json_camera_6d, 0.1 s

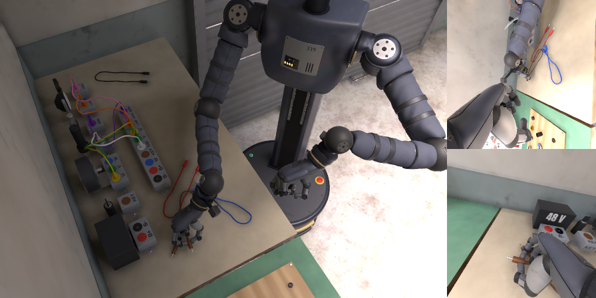R -108 297 1239, 12 86 50, -96 22 -16, 1, tips 17 34 106, 20 56 108, 7 45 64, -10 43 57, -22 42 51. L 184 142 1124, -7 93 36, 99 11 -8, 16, tips 17 -25 106, 17 -68 108, 6 -44 74, -10 -40 66, -21 -39 60. Base. Camera 1214, 0 -57 -82
{"right": {"position": [-0.108, 0.297, 1.239], "rotation": [0.246, 0.460, -0.853, -0.962, 0.225, -0.157], "gripper": 0.001, "thumb": [0.017, 0.034, 0.106], "index": [0.020, 0.056, 0.108], "middle": [0.007, 0.045, 0.064], "ring": [-0.010, 0.043, 0.057], "little": [-0.022, 0.042, 0.051]}, "left": {"position": [0.184, 0.142, 1.124], "rotation": [0.115, -0.347, 0.931, 0.991, 0.110, -0.082], "gripper": 0.016, "thumb": [0.017, -0.025, 0.106], "index": [0.017, -0.068, 0.108], "middle": [0.006, -0.044, 0.074], "ring": [-0.010, -0.040, 0.066], "little": [-0.021, -0.039, 0.060]}, "base": [0.000, 0.000, 0.000]}

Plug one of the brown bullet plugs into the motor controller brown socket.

{"right": {"position": [-0.108, 0.264, 1.199], "rotation": [0.310, 0.445, -0.840, -0.940, 0.275, -0.201], "gripper": 0.000, "thumb": [0.019, 0.043, 0.102], "index": [0.021, 0.048, 0.103], "middle": [0.007, 0.045, 0.063], "ring": [-0.011, 0.043, 0.057], "little": [-0.021, 0.041, 0.052]}, "left": {"position": [0.182, 0.137, 1.132], "rotation": [0.115, -0.356, 0.927, 0.991, 0.110, -0.081], "gripper": 0.016, "thumb": [0.017, -0.025, 0.106], "index": [0.017, -0.068, 0.108], "middle": [0.006, -0.044, 0.074], "ring": [-0.010, -0.040, 0.066], "little": [-0.021, -0.039, 0.059]}, "base": [0.000, 0.000, 0.000]}
